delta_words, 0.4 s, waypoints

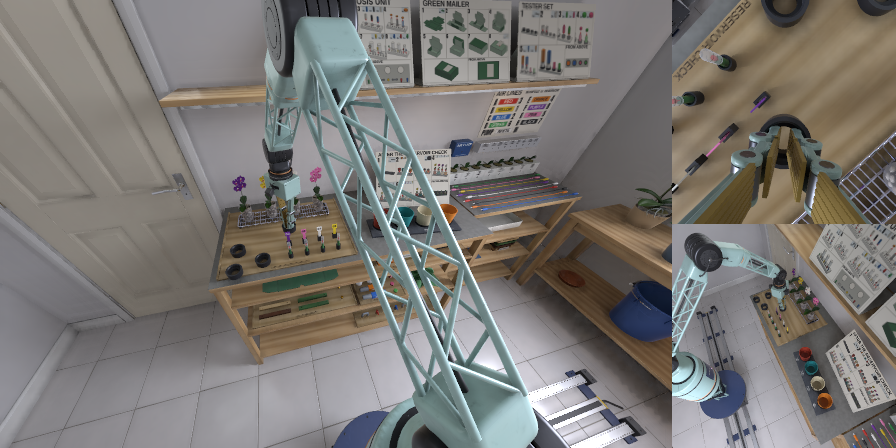R -213 648 767, -2 100 0, -79 -1 62, 14. Camera 744, 0 65 76, 100 0 0

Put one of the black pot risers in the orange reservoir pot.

R right 96 up 17 away 39 tipright 1 close 1
